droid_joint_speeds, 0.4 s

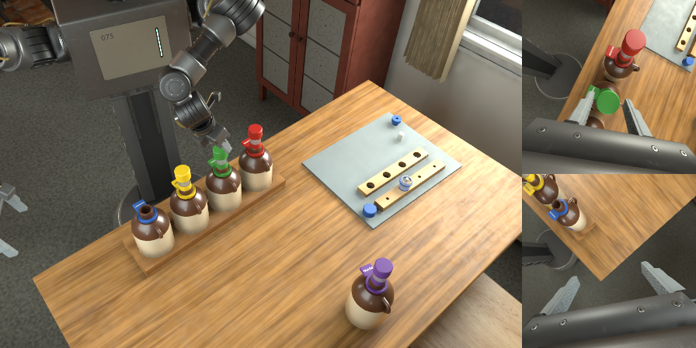R joints 127 39 -133 73 -69 43 -131, 601 -395 389, 6 25 -97, 97 -26 0, 110. L joints 121 -1 -125 102 -73 37 117, 450 138 294, -19 36 -91, 89 46 0, 52. Torso joints 759. Base. Camera 1336 -128 1234, -59 27 -76, 41 91 0

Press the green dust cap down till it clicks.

[0.00, 0.00, 0.00, 0.00, 0.00, 0.00, 0.00, 0.00, 0.01, 0.02, 0.01, 0.03, 0.00, -0.01, 0.01, 0.53, 0.000, 0.000, 0.000, 0.000]
